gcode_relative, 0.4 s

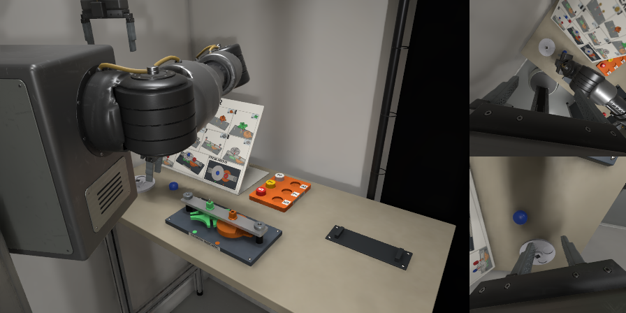R 542 -18 82, 0 21 -98, -100 5 1, 52. L 539 50 471, 0 0 -100, 0 -100 0, 110. Base. Camera -363 -446 586, 89 16 -42, 17 -99 -2

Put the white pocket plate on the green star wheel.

T1 G91 G1 X42.5 Y67.3 Z-17.2 A5.6 B-0.1 C8.7 S51.7
